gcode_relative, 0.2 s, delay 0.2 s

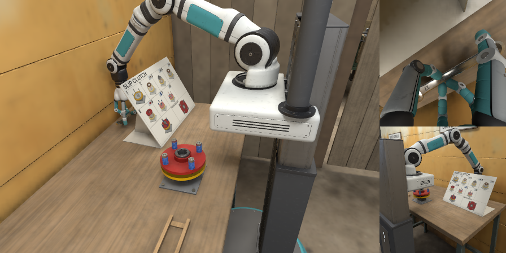R 660 -142 33, -7 0 -100, 100 1 -7, 14, tips 0 -16 134, 95 -31 142, 9 12 133, -9 12 133, -95 -31 142. Base. Camera 28 795 591, 27 -81 -51, -95 -29 -4

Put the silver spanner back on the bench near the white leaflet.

G91 G1 X-0.3 Y0.1 Z-7.0 A0.0 B0.0 C0.0 S0.0
